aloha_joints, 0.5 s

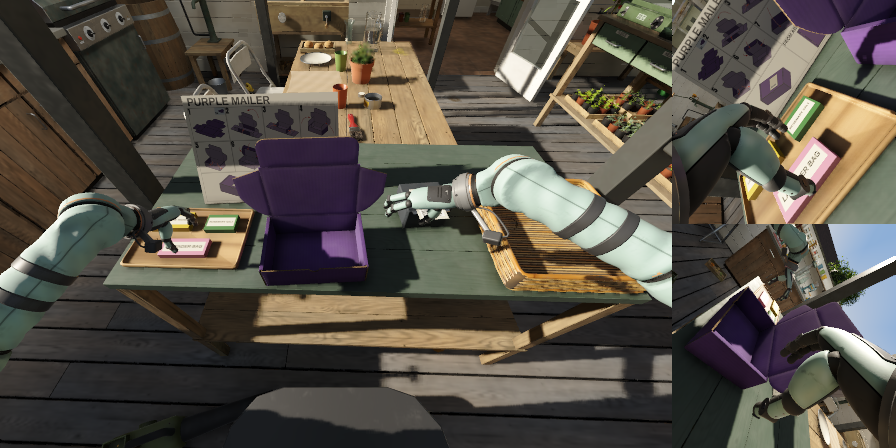R joints 44 64 -37 113 107 -54 -27, 479 -147 172, 29 21 -93, 14 95 26, 64, tips 13 1 104, 18 77 105, 4 78 105. L joints 16 57 -7 109 71 -77 36, 491 363 90, 4 2 -100, -98 20 -4, 66, tips 13 0 104, 18 -78 106, 3 -79 105. Torso joints 257. Base. Head 0 45. Camera 131 0 578, 63 0 -78, 0 -100 0
[0.277, 1.000, -0.119, 1.903, 1.242, -1.341, 0.623, 0.82, 0.013, 0.000, 0.104, 0.018, -0.078, 0.106, 0.003, -0.079, 0.105, 0.771, 1.115, -0.640, 1.971, 1.873, -0.947, -0.475, 0.79, 0.013, 0.001, 0.104, 0.018, 0.077, 0.105, 0.004, 0.078, 0.105, 0.257, 0.000, 0.000, 0.000, -0.001, 0.780]

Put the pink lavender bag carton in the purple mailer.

[0.310, 0.981, -0.130, 1.806, 1.202, -1.371, 0.732, 0.82, 0.013, 0.000, 0.104, 0.018, -0.079, 0.106, 0.003, -0.079, 0.105, 0.770, 1.116, -0.640, 1.972, 1.873, -0.946, -0.475, 0.79, 0.013, 0.001, 0.104, 0.018, 0.078, 0.106, 0.004, 0.077, 0.105, 0.257, 0.000, 0.000, 0.000, 0.001, 0.779]
